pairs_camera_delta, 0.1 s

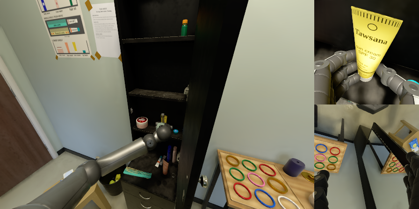R 298 151 128, -24 71 66, -97 -11 -23, 126, tips 0 -75 145, 23 74 147, 0 74 147, -23 74 147. L 48 156 761, 6 5 100, 100 2 -7, 28, tips 0 24 145, 23 -23 147, 0 -22 147, -23 -17 146. Base. Head 17 25. Camera 817, 0 -90 -43

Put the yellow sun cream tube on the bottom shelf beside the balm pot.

L: position x=+0 y=+4 z=+3 grip=-15 thumb thumb_x=+0 thumb_y=-10 thumb_z=-3 index index_x=+0 index_y=+7 index_z=-2 middle middle_x=+0 middle_y=+8 middle_z=-2 ring ring_x=+0 ring_y=+1 ring_z=+0 | base forward=+0 left=+0 turn_left=+0.0
